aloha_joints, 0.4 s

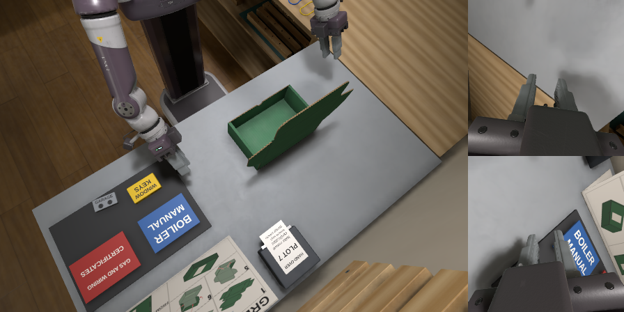R joints 25 14 92 41 -83 -23 -7, 529 -314 918, 65 12 -75, 74 -35 58, 25. L joints 12 22 43 101 1 -18 -91, 487 277 956, 51 11 -85, -83 -17 -52, 30. Torso joints 796. Base. Camera 777 -339 1607, -26 22 -94, 58 81 3
[0.203, 0.392, 0.745, 1.763, 0.010, -0.314, -1.582, 0.32, 0.438, 0.243, 1.611, 0.717, -1.451, -0.395, -0.125, 0.26, 0.796, 0.000, 0.000, 0.000]

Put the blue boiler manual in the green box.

[0.203, 0.393, 0.745, 1.763, 0.013, -0.314, -1.584, 0.32, 0.539, 0.243, 1.691, 0.674, -1.202, -0.442, -0.734, 0.26, 0.796, 0.000, 0.000, 0.000]
